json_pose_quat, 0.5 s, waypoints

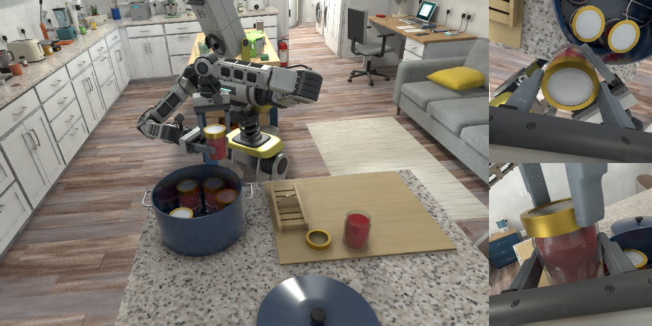R 349 175 1131, -16 99 0, 99 16 1, 70. L 351 170 1186, 0 0 -100, 71 -70 0, 72. Base. Camera 1036 888 1664, -64 -56 -53, -63 78 -7
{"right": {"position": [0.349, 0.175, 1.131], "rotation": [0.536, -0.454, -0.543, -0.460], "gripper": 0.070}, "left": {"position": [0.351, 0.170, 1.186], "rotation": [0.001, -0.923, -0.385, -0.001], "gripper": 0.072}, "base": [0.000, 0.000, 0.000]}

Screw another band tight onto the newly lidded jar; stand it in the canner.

{"right": {"position": [0.350, 0.175, 1.130], "rotation": [0.540, -0.456, -0.539, -0.459], "gripper": 0.060}, "left": {"position": [0.350, 0.169, 1.187], "rotation": [0.001, -0.998, 0.062, -0.001], "gripper": 0.062}}
